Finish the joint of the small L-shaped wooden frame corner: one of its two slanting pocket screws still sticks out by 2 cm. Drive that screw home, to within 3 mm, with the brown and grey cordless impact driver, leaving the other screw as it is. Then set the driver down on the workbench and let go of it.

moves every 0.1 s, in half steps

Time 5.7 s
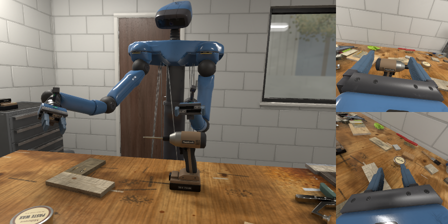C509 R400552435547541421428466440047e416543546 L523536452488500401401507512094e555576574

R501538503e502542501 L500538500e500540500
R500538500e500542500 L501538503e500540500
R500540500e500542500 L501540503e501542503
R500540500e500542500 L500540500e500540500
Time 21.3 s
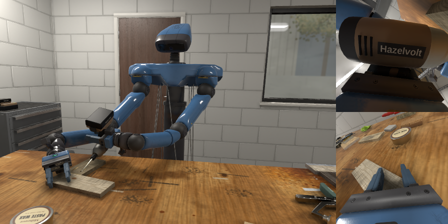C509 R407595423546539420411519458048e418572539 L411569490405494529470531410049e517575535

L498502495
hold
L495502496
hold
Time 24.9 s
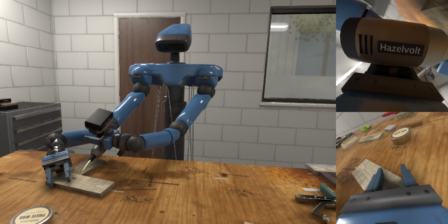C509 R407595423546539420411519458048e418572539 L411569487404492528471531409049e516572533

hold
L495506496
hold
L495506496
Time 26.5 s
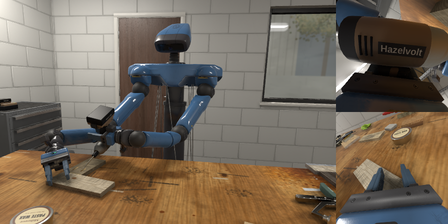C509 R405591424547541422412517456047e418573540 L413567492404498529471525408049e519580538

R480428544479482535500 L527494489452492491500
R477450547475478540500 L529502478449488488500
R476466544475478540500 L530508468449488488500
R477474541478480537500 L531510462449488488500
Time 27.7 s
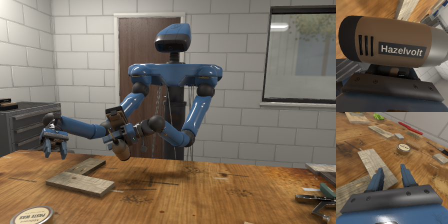C509 R397576438547540421428466440047e414577547 L437573464409536479485425436049e529586538

L561496443456486476500
L564492444456484476500
L566488445458484474500
L568488446459486473500
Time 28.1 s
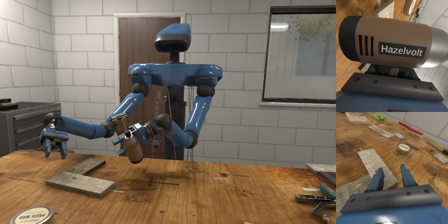C509 R397576438547540421428466440047e414577547 L451573450420539455476410465049e532588538

L572484447459486471500
L573484450459484471500
L574480452462484469500
L576480453462484469500
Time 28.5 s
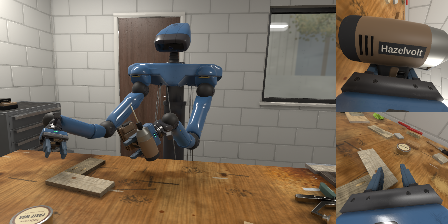C509 R397577438547541421428466440047e414577547 L467571438436537433457410492049e536590539

L577478457463484468500
L578478460465482466500
L579474462468482465500
L578474466468484463500
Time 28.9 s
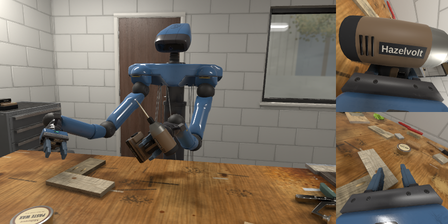C509 R398577438547541421428466440047e414577547 L485567427454528416434426511049e539592540

L578472471468484463500
L575474474470484464500
L572474477471484462500
L569476480472484460500
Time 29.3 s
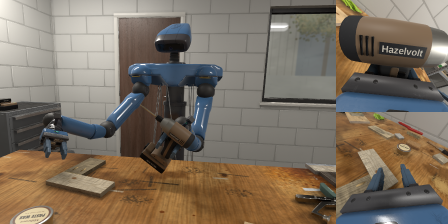C509 R398577438547541421428466440047e414577547 L502562420472515405413453518049e543594541

L561480484473484463500
L556484486475486463500
L546488489478488467500
L537494492481490470500
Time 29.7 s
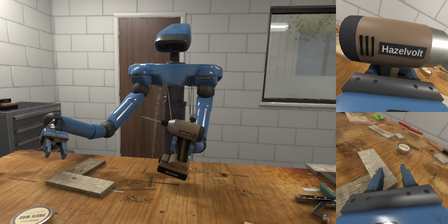C509 R398577438547541421428466440047e414577547 L514560416485500401402485515049e546596542

L527506495486494474500
L520514499488496479500
L510522501494498487500
L503528503498500495500
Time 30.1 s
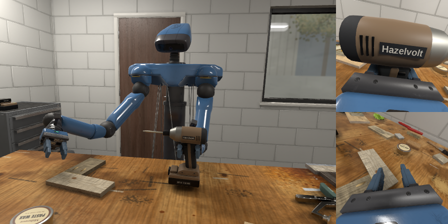C509 R398577438547541421428466440047e414577547 L519565415487491401401504512049e548598545

L499520504503500499500
L499512504506500502500
L499504502
hold
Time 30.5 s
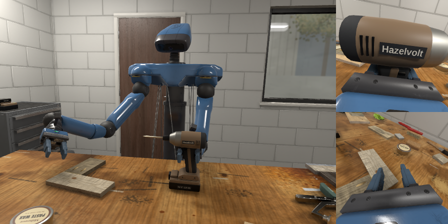C509 R398576438547540421428466440047e414577547 L519568415487490401401505513049e548599546

hold
hold
L500506500503500503540
L502506501502500505540
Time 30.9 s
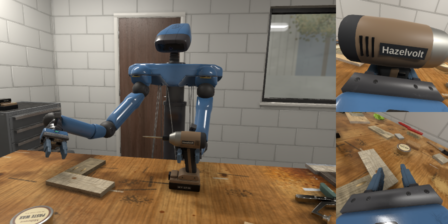C509 R398576439547540421428466440047e414577547 L519568415487491401401505513049e548599546

L502506501502500505540
R500500500 L501506498503500503540
L501506496503500503540
L503502497501500503534
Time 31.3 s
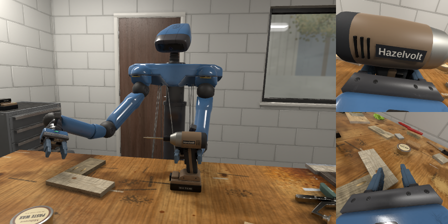C509 R397576439547540421428466440047e414577547 L519569415487492401401504512074e548599546

hold
hold
L499500504
L500502517
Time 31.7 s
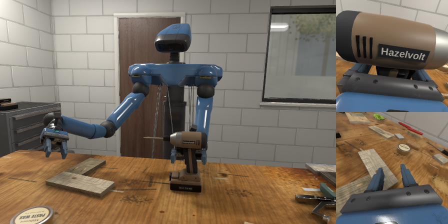C509 R398576439547540421428466440047e414577547 L519569415487492401401503512094e548599546

L504502537
L508504567
L511506593
L512506602
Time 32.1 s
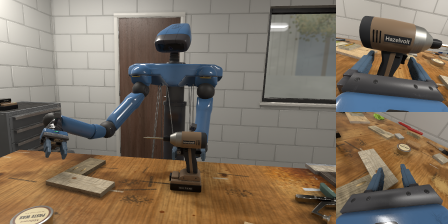C509 R397576439547540421428466440047e414577547 L520570429487492401401503513094e551606558

L514506598
L509504575
L507502547
L503502522
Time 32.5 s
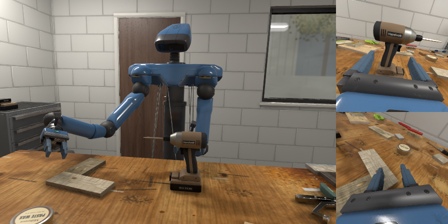C509 R398576439547540421428466440047e414577547 L523571446487492401401503513094e555611572

hold
L500498500
hold
hold
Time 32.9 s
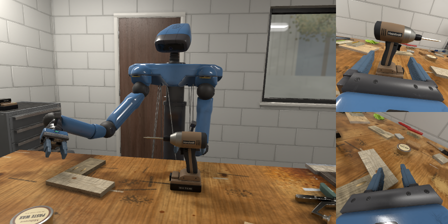C509 R397576439547540421428466440047e414577547 L523571447487492401401503512094e555611573

hold
hold
hold
hold
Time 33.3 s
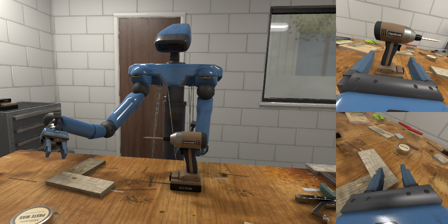C509 R398576439547540421428466440047e414577547 L523571447487492401401503512094e555611573

done
